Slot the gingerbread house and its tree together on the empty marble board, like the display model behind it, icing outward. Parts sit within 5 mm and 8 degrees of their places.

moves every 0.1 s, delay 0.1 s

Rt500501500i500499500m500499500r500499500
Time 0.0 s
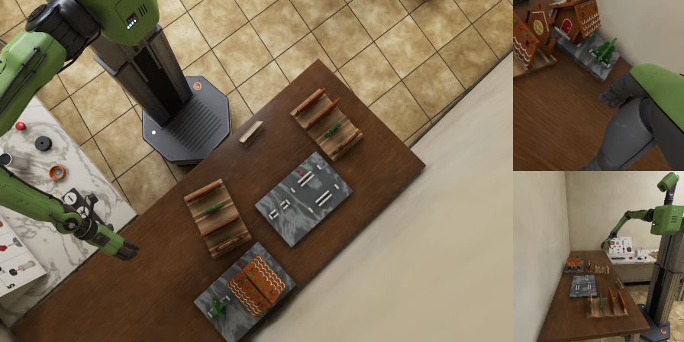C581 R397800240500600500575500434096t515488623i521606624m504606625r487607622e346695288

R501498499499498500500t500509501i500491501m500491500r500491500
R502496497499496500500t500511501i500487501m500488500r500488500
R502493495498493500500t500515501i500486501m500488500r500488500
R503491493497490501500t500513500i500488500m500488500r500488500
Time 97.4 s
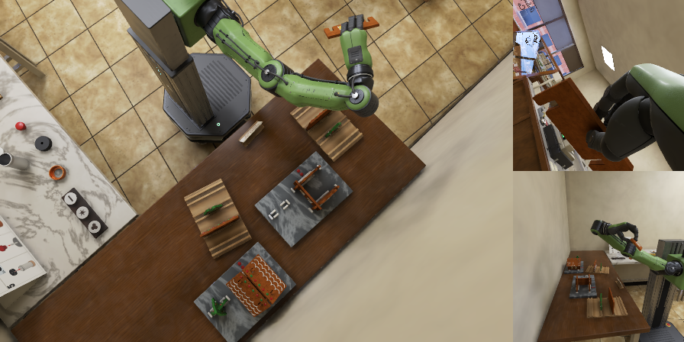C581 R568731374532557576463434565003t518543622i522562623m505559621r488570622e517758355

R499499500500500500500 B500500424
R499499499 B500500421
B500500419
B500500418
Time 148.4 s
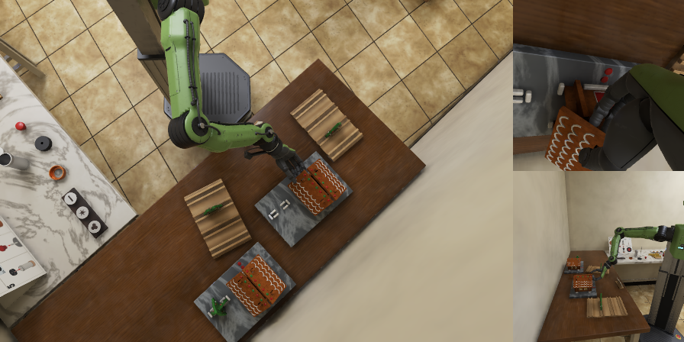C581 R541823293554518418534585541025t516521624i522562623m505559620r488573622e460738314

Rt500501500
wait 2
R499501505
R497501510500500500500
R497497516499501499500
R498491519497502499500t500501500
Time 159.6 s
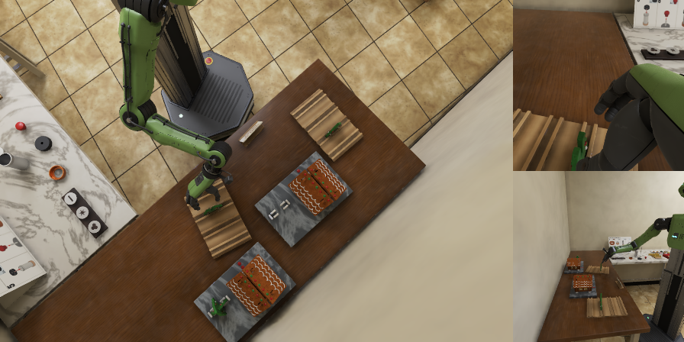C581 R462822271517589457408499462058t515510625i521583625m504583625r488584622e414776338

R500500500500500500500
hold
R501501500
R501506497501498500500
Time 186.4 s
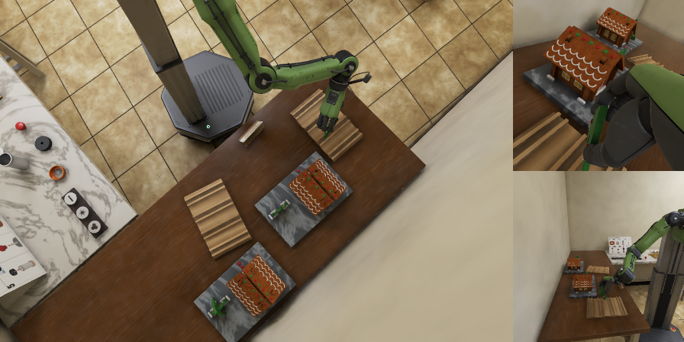C581 R574819344515596476453486413040t513527625i525580626m504583625r488584622e507767365

R487503502499484508500
R487502502499484507500
R487502502499484507500
R487501502499484507500
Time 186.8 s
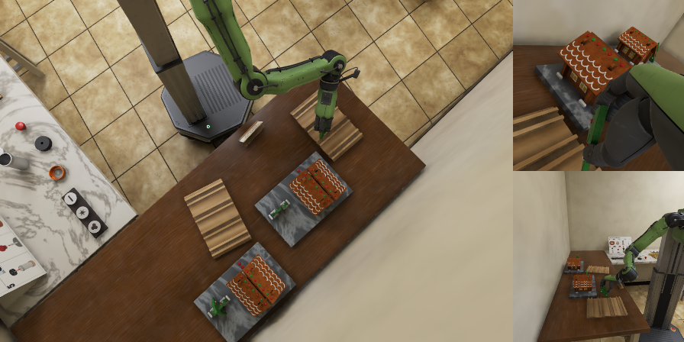C581 R568820345510597477480480404040t513527625i525580626m504583625r488584622e498767358

R487501503499485506500
R487501503499486506500
R489500502499487505500
R491500502499489504500
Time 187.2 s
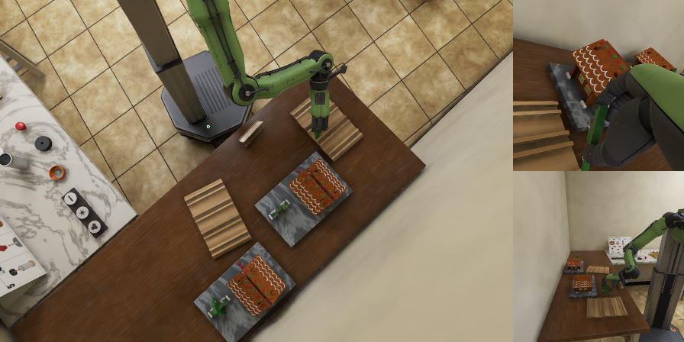C581 R563820346506597477503477403040t513527625i525580626m504583625r488584622e491764352

R494499502499491502500
R496499501499493501500
hold
hold
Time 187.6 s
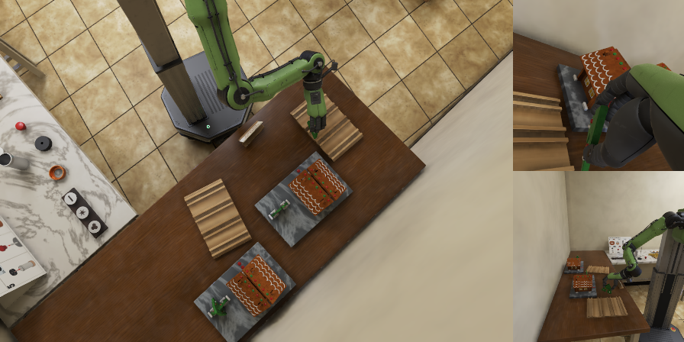C581 R560820346506597476515475404040t513527625i525580626m504583625r488584622e489762349

hold
hold
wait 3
R501499501 B500500504
B500500516
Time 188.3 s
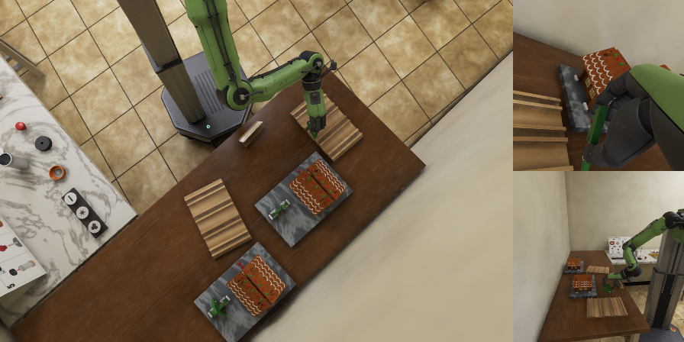C581 R560820346506597476516475404040t513527625i525580626m504583625r488584622e489762349

B500500534
R501500501500500500500 B500500550
R501500502 B500500562
B500500568
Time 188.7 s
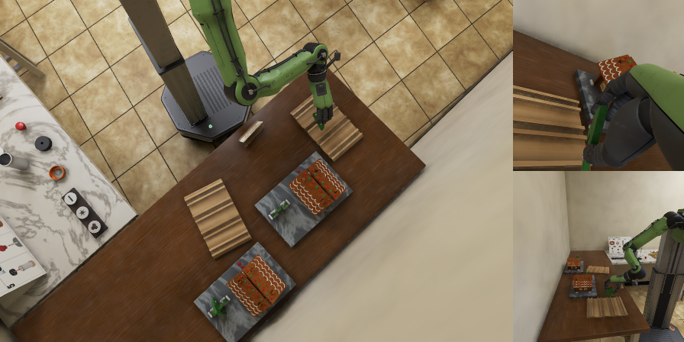C581 R570820360509597477526476406040t513527625i525580626m504583625r488584622e501762357

B500500569
B500500563
B500500554
B500500540
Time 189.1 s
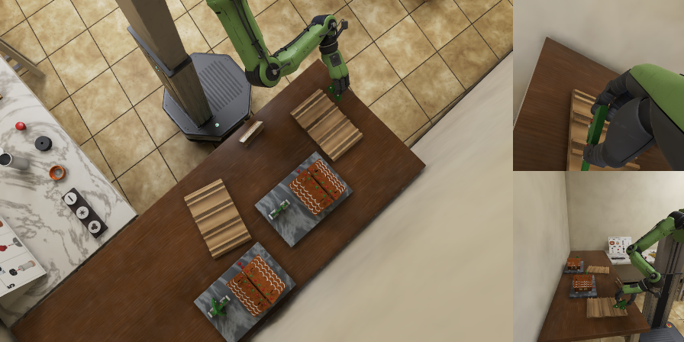C581 R583820388513597479543476413040t513527625i525580626m504583625r488584622e515762371

B500500524
B498500508
R499500498 B490500500
B478500498
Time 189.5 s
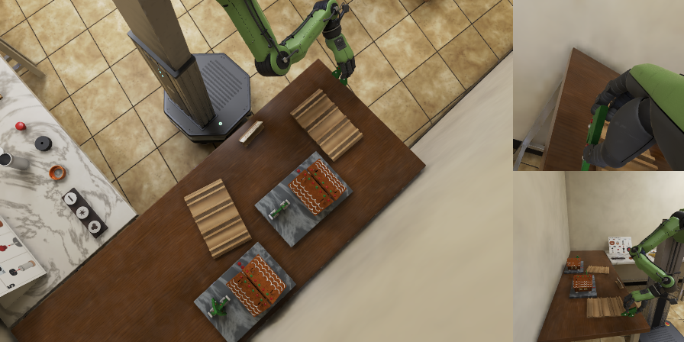C581 R586820398514597480549476416040t513527625i525580626m504583625r488584622e518762375

B465500498
B455500499
B446500499
B439500500
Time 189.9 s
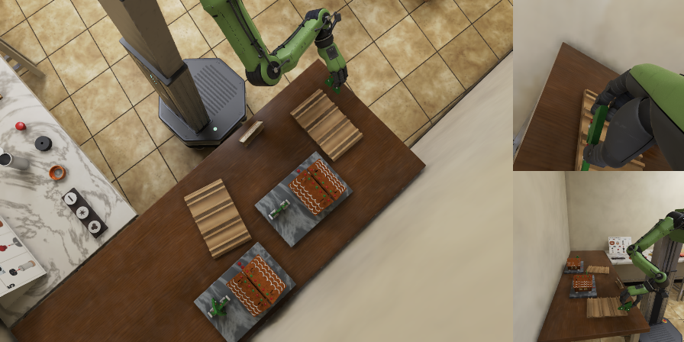C581 R575820385514597480548475416040t513527625i525580626m504583625r488584622e504762360

B435500499
B433500499
B434500499
B437500500
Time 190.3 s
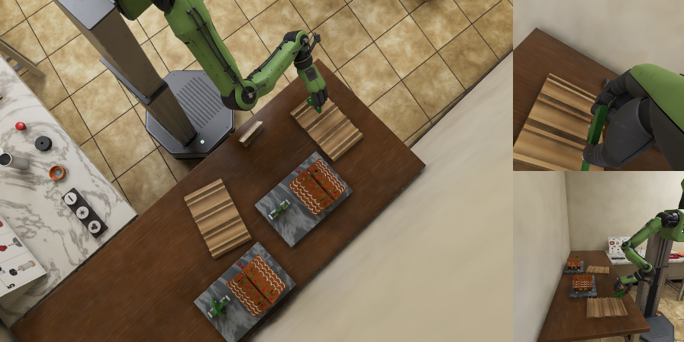C581 R555820365514597480548475416040t513527625i525580626m504583625r488584622e485762340

B443500500
B451500500
B461500500
B472500500
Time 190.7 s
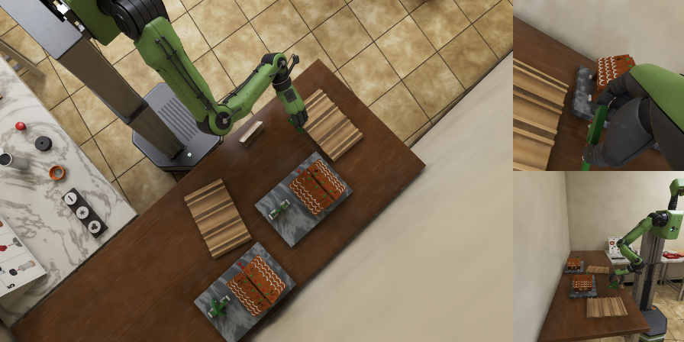C581 R539820348514597480548476416040t513527625i525580626m504583625r488584622e470762324

B484500500
B495500498
B500500493
B501500485
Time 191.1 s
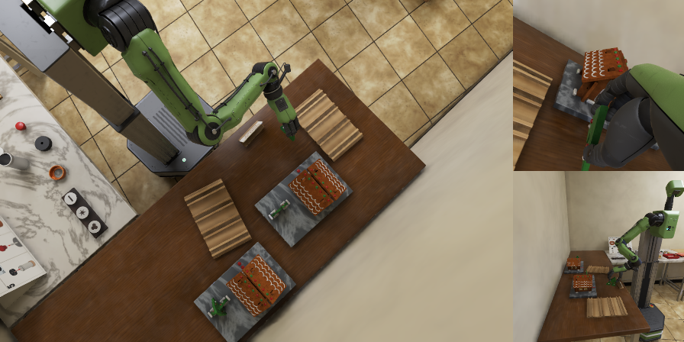C581 R535820343514597480548476416040t513527625i525580626m504583625r488584622e467762321

B500500476
B500500467
B500500458
R499500499 B500500451
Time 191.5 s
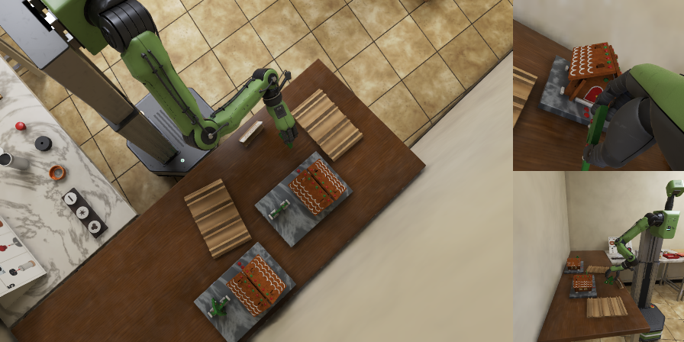C581 R532820332512597479541475412040t513527625i525580626m504583625r488584622e461762314

B500500445
R500500500 B500500439
B500500432
B500500427
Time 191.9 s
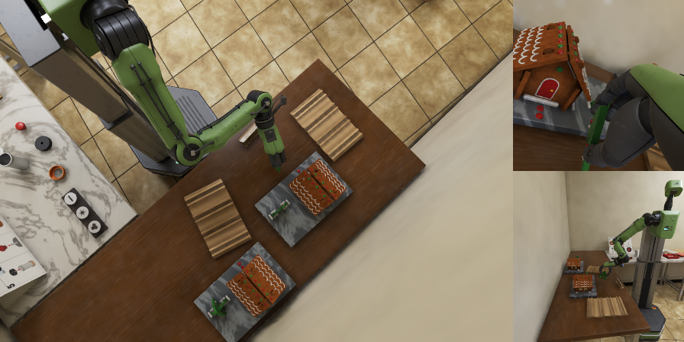C581 R520820308509597477526475407040t513527625i525580626m504583625r488584622e447762301

B500500423
R499500500 B500500420
B500500417
B500500415
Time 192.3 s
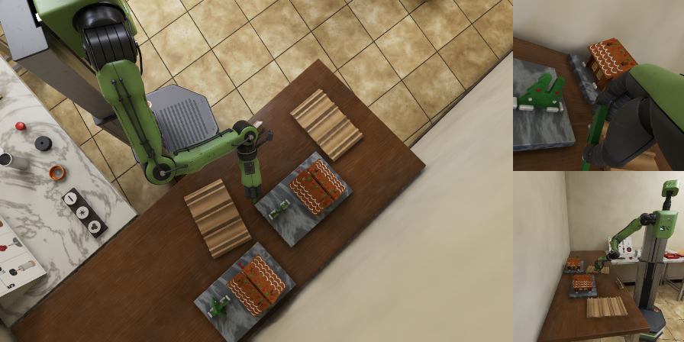C581 R498820279503597476504475403040t513527625i525580626m504583625r488584622e425762289

B500500414
B500500414
B500500415
B500500417
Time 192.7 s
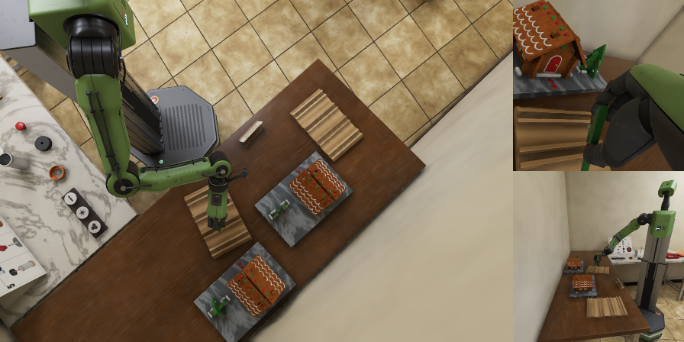C581 R468820254497597476480475405040t513527625i525580626m504583625r488584622e399762283

B500500420
B500500423
R500499500 B500500428
B500500433
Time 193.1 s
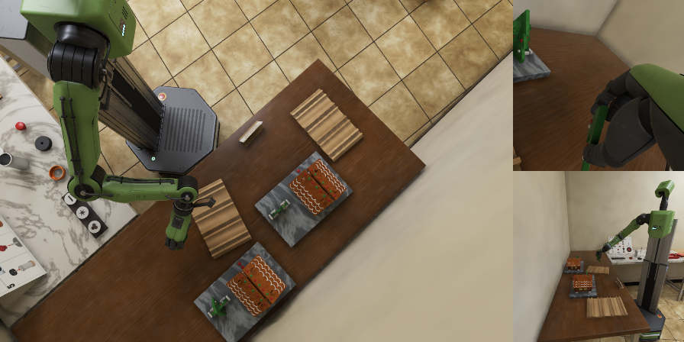C581 R439820240492597477461475411040t513527625i525580626m504583625r488584622e380762282

B500500439
B500500446
B500500453
R501499500 B500500461
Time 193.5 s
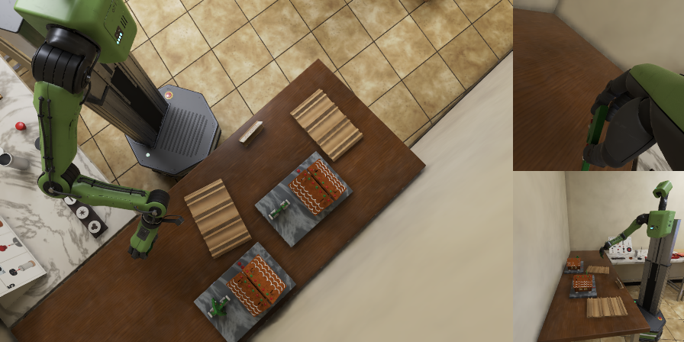C581 R408820232488597479444475421040t513527625i525580626m504583625r488584622e358762285

B500500468
B500500477
B500500486
R501499501 B500500494
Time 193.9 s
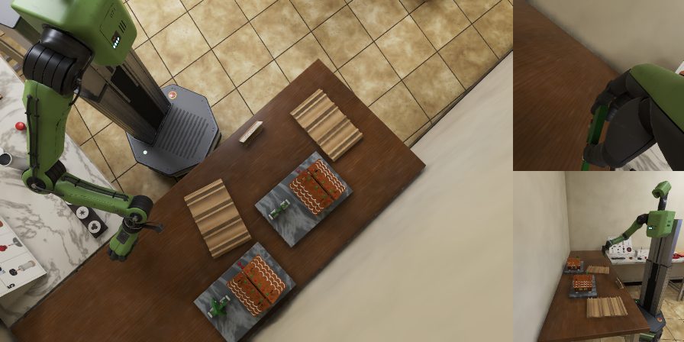C581 R396820231486597480438475426040t513527625i525580626m504583625r488584622e351762287

hold
hold
hold
R500500500
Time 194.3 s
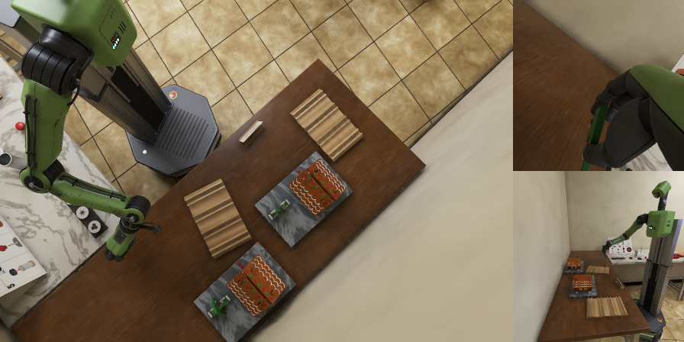C581 R394820231486597480437476426040t513527625i525580626m504583625r488584622e350762287

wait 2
R507499501501498499500
R515498502502495498500
R524496504503492497500
R532496505504489496500
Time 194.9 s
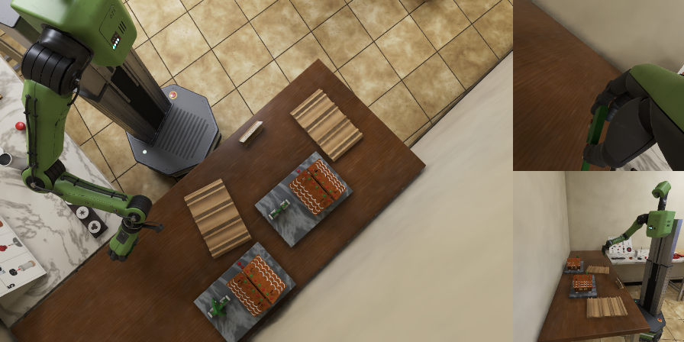C581 R400819232489598482441479422040t513527625i525580626m504583625r488584622e352763287

R540495505505487495500
R546494506505486494500
R550494507505486494500
R552494507505485494500
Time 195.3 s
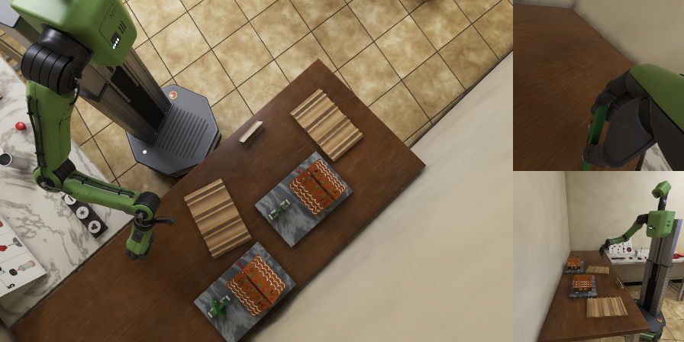C581 R419817234500599488457489410040t513527625i525580626m504583625r488584622e359768289

R553494508505486494500
R552494508505487494500
R552494509505487494500
R552494510505486495500
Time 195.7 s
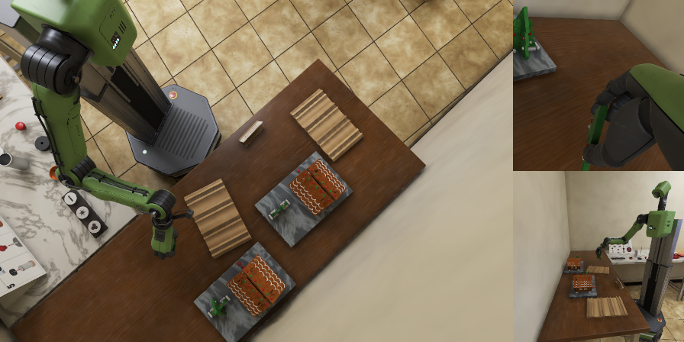C581 R441814238510599497475499403040t513527625i525580626m504583625r488584622e373774292

R552495511504486495500
R552495512504486495500
R551496514503486494500
R551495515503486494500
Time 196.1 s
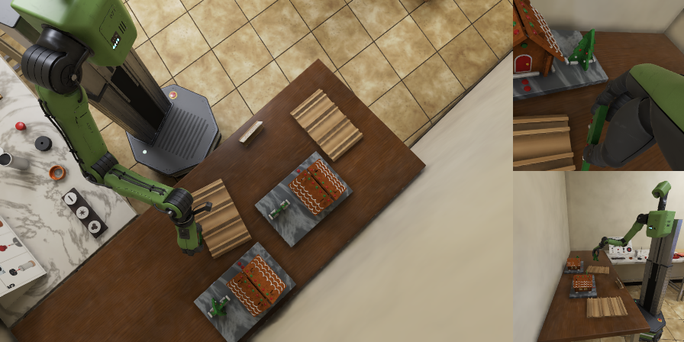C581 R463812243517598505496506400040t513527625i525580626m504583625r488584622e389778296

R551495515502486495500
R551493515501486495500
R551493516501486495500
R551491517500486495500
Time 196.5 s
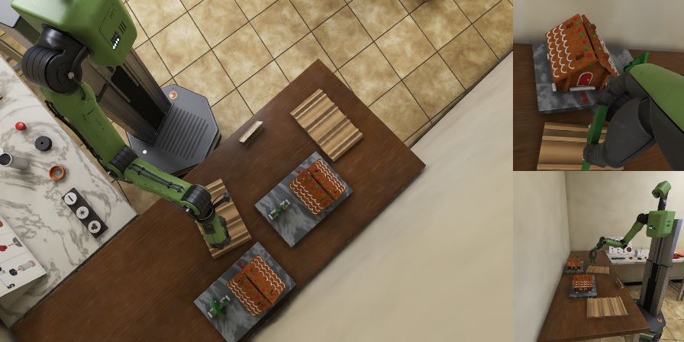C581 R484810250522597511517508402040t513527625i525580626m504583625r488584622e404778301

R550490517500487495500
R549489517500488495500
R549488518500488496500
R549487519500488496500
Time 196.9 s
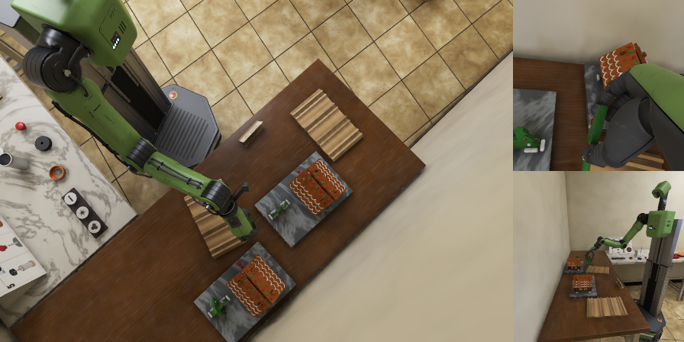C581 R505805257525595516535507407040t513527625i525580626m504583625r488584622e419774305

R547489520500488497500
R543492520500489498500
R533501516500492498500
R522511512500494498500
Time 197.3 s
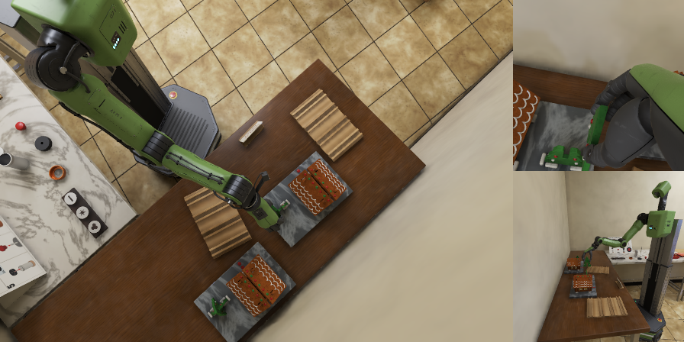C581 R523802265525595520549505413040t513527625i525580626m504583625r488584622e432768309

R510517506
R504516502
R500511500
hold
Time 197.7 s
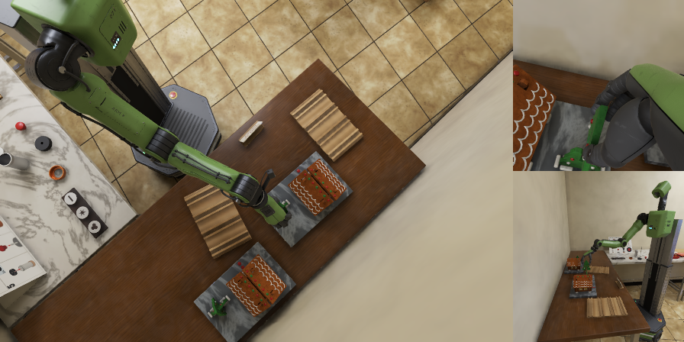C581 R526809267526594521552505415040t513527625i525580626m504583625r488584622e434767310

hold
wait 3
R499499499
hold
hold
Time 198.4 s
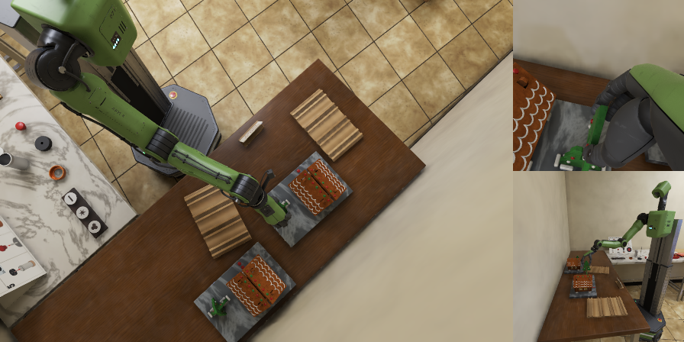C581 R526809266526594521552505414040t513527625i525580626m504583625r488584622e434767310

hold
R500503501
R500506502499499500500
R500508502
R500508501
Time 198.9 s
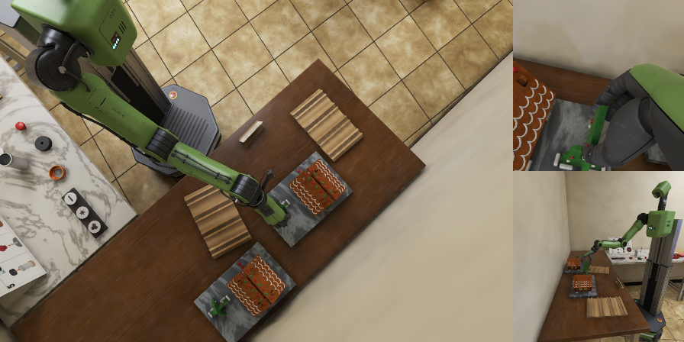C581 R526810267526594520553504415040t513527625i525580626m504583625r488584622e433768310

R500510501
R500513501500500500500
R500516500
R500518500
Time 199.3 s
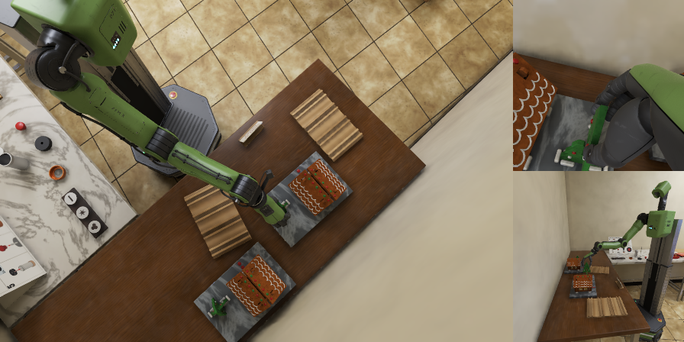C581 R526815267526594521553504415040t513527625i525580626m504583625r488584622e433768310

R500516500
R500514500
R500514500500500499500
R500516500
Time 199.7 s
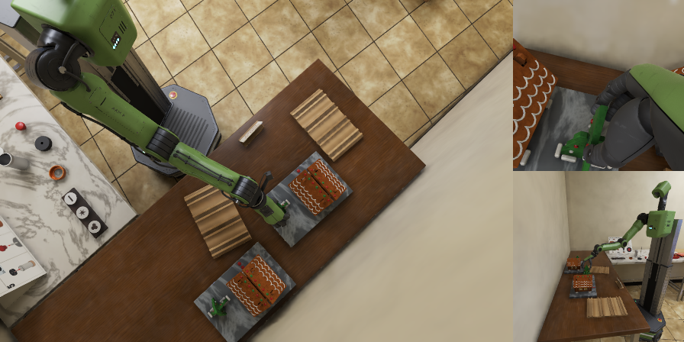C581 R526822267526594521553504415040t513527625i525580626m504583625r488584622e434767310

R500516500
R500515500
R499512500
R499509500
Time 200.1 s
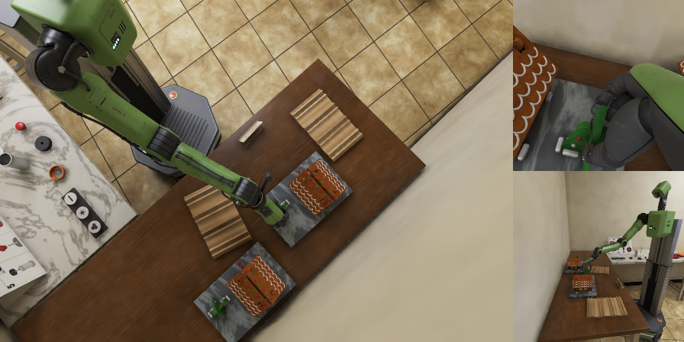C581 R526828267526594521553504415040t513527625i525580626m504583625r488584622e435766310

hold
R500501500
hold
hold
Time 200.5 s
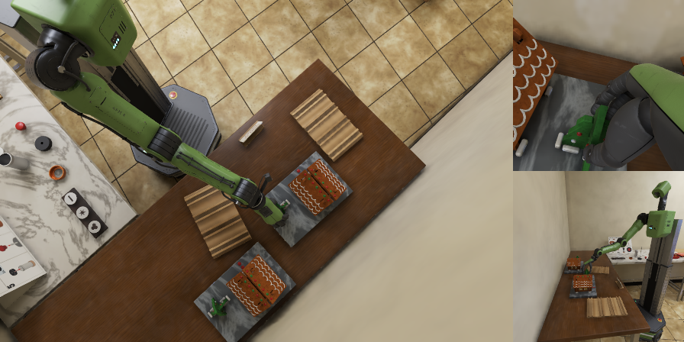C581 R526830267526594521553504415040t513527625i525580626m504583625r488584622e436765310

Rt499492500i500505500
Rt500491500
Rt500491500
Rt499491500i500505500
Rt499495499i498505500
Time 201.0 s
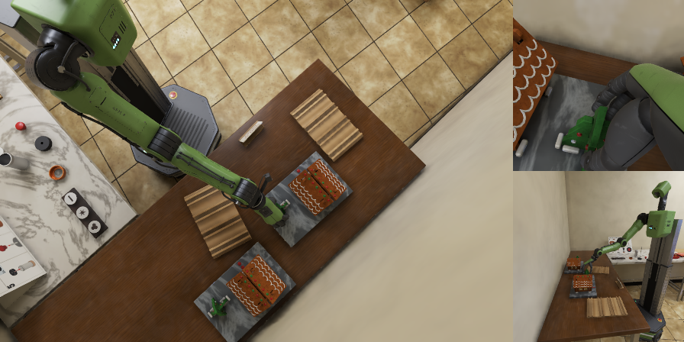C581 R526830267526594521553504415052t513517625i525585626m504583625r488584622e436765310

Rt499498499i498505500
hold
Rt500501500i498502499
hold
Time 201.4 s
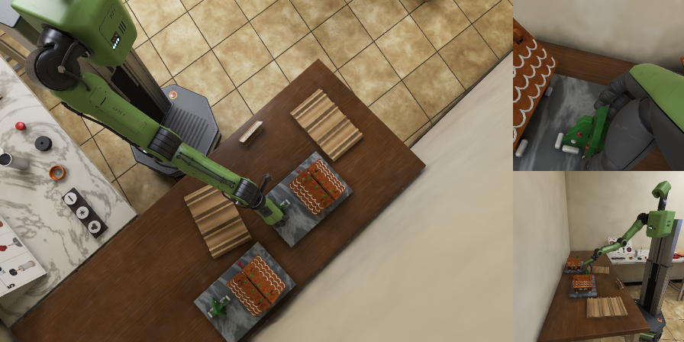C581 R526830267526594521553504415057t512515624i522590626m504583625r488584622e436765310

hold
hold
R498494499t500501500
R496487498
R494479496499501501500
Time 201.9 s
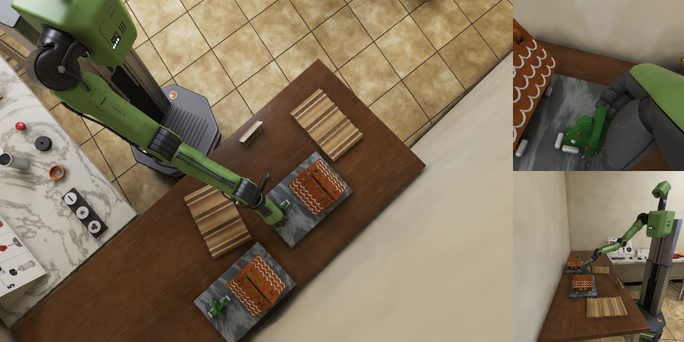C581 R525829267526594521553504415056t512516625i521591625m504583625r488584622e434767310

R493475495499501501500
R494469495
R494467499499501501500
R491463504
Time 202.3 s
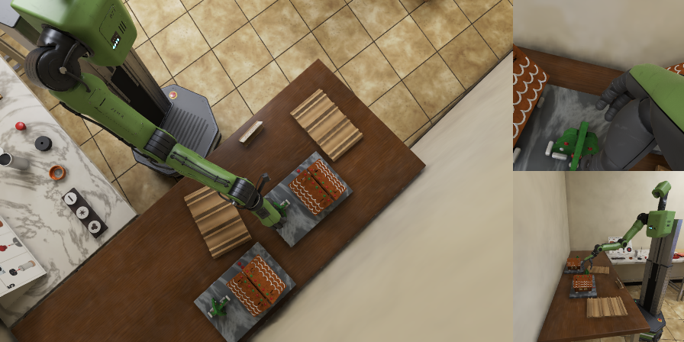C581 R523819265526595519552503414056t512516625i521591625m504583625r488584622e431769310

R485463510
R480461513
R477460514499500501500
R478463514
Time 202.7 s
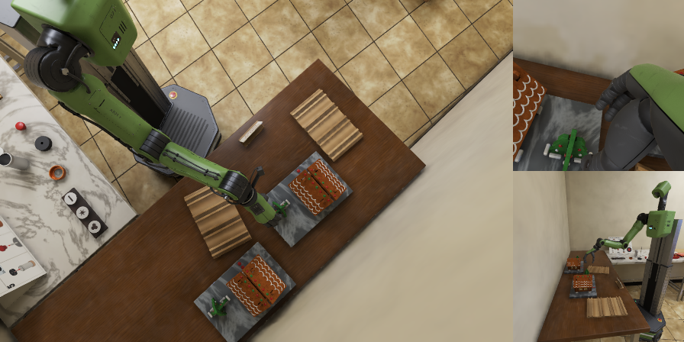C581 R516801268526595518551502414056t512516625i521591625m504583625r488584622e424774311

R482470513
R487478510
R491484507500501500500
R495491504
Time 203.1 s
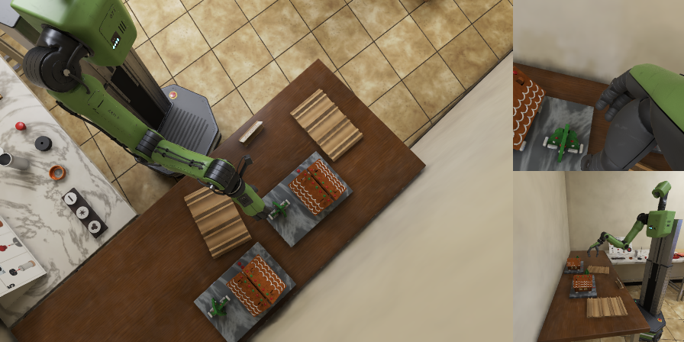C581 R508789273525595517551502414056t512516625i521591625m504583625r488584622e422776311

hold
hold
hold
hold
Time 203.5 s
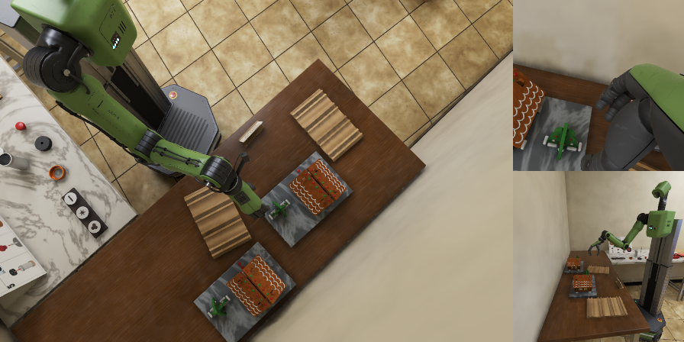C581 R507788273525595517550502413056t512516625i521591625m504583625r488584622e421776311

hold
R501500501
hold
hold
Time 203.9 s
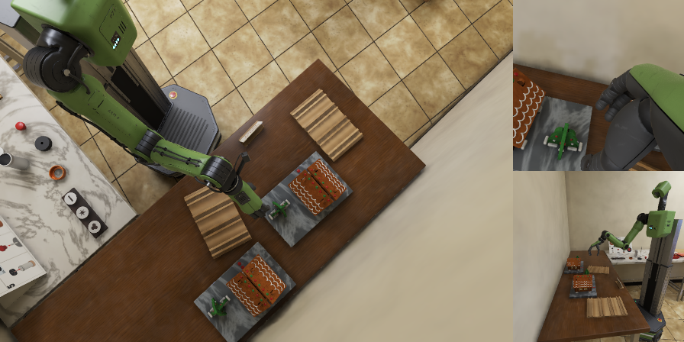C581 R507788274525595517550502414056t512516625i521591625m504583625r488584622e422776311

hold
hold
hold
hold
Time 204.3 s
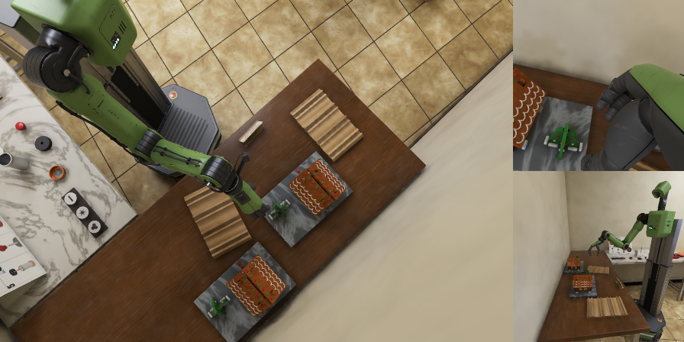C581 R508788274525595517550502414056t512516625i521591625m504583625r488584622e422776312

done
